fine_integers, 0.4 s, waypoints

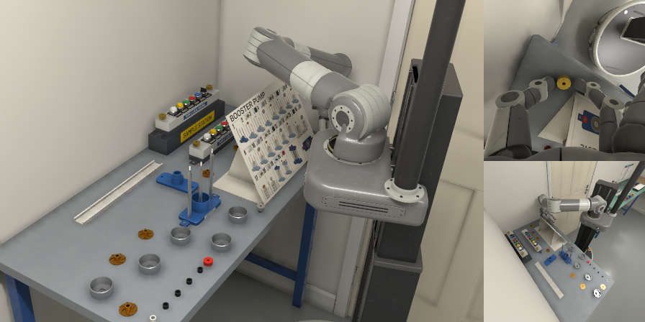R 127 -555 886, -1 3 -100, -19 98 3, 34, tips 0 -30 176, 30 125 157, 0 27 178, -30 125 157. Base. Camera 138 1292 1903, 13 -84 -53, -98 -19 6
12682,-55508,88559,3021,-31236,-538,3387,0,-2981,17591,3034,12466,15666,0,2736,17843,-3034,12453,15703,0,0,0

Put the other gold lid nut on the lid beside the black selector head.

12693,-55504,88477,3021,-31238,-531,2269,0,-2522,17586,3034,12491,15644,0,2094,17845,-3034,12502,15637,8,0,4
